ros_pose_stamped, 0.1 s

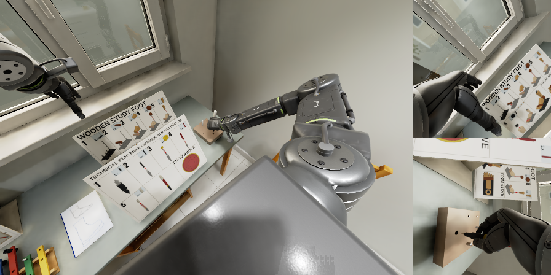R 484 -367 100, 40 -42 -81, 69 72 -3, 7, tips 15 29 104, 18 50 105, 4 47 104, -8 28 87, -14 28 74. L 563 75 442, 0 0 -100, -100 0 0, 81, tips 13 10 103, 18 -89 104, 3 -90 105, -11 -90 102, -24 -88 86. Base. Head -36 55. Camera 112 -44 710, 46 -34 -82, -59 -81 0
right_pose: {position: {x: 0.4836, y: -0.3674, z: 0.0996}, orientation: {x: 0.352, y: 0.885, z: -0.128, w: 0.277}}
right_gripper: {position: 0.0068}
right_thumb: {thumb_x: 0.0146, thumb_y: 0.0291, thumb_z: 0.1043}
right_index: {index_x: 0.0182, index_y: 0.0505, index_z: 0.1053}
right_middle: {middle_x: 0.0039, middle_y: 0.0466, middle_z: 0.1042}
right_ring: {ring_x: -0.0080, ring_y: 0.0279, ring_z: 0.0874}
right_little: {little_x: -0.0140, little_y: 0.0279, little_z: 0.0738}
left_pose: {position: {x: 0.5635, y: 0.0747, z: 0.4421}, orientation: {x: 0.707, y: -0.707, z: -0.001, w: 0.000}}
left_gripper: {position: 0.0806}
left_thumb: {thumb_x: 0.0126, thumb_y: 0.0103, thumb_z: 0.1033}
left_index: {index_x: 0.0177, index_y: -0.0891, index_z: 0.1042}
left_middle: {middle_x: 0.0033, middle_y: -0.0896, middle_z: 0.1052}
left_ring: {ring_x: -0.0105, ring_y: -0.0901, ring_z: 0.1021}
left_little: {little_x: -0.0237, little_y: -0.0879, little_z: 0.0857}
base: {forward: 0.0000, left: 0.0000, turn_left: 0.000}
head: {pan: -0.630, tilt: 0.965}

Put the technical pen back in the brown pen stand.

right_pose: {position: {x: 0.4838, y: -0.3677, z: 0.0826}, orientation: {x: 0.352, y: 0.885, z: -0.128, w: 0.277}}
right_gripper: {position: 0.0000}
right_thumb: {thumb_x: 0.0128, thumb_y: 0.0388, thumb_z: 0.1010}
right_index: {index_x: 0.0171, index_y: 0.0441, index_z: 0.1030}
right_middle: {middle_x: 0.0040, middle_y: 0.0447, middle_z: 0.1032}
right_ring: {ring_x: -0.0077, ring_y: 0.0261, ring_z: 0.0859}
right_little: {little_x: -0.0129, little_y: 0.0279, little_z: 0.0733}
left_pose: {position: {x: 0.5635, y: 0.0746, z: 0.4421}, orientation: {x: 0.707, y: -0.707, z: -0.001, w: 0.000}}
base: {forward: -0.0001, left: 0.0001, turn_left: 0.000}
